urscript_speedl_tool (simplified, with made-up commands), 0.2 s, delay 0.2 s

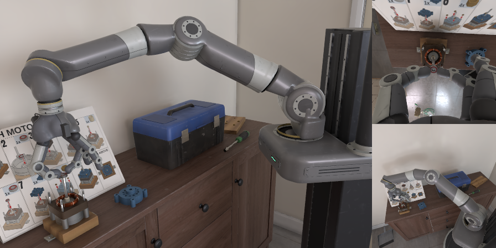R -345 387 782, 2 100 0, 65 -1 76, 13, tips 0 -20 158, 30 95 176, 0 16 160, -30 95 176. Base. Camera 555, -1 31 95, 100 3 0

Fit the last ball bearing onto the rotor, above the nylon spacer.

speedl(in_tool([0.001, -0.001, 0.082, 0.00, 0.00, 0.00]), a=5)
rq_move(255)
set_thumb([0.000, 0.000, 0.000])
set_index([0.000, 0.000, 0.000])
set_middle([0.000, 0.000, 0.000])
set_ring([0.000, 0.000, 0.000])
set_base([0.000, 0.000, 0.00])
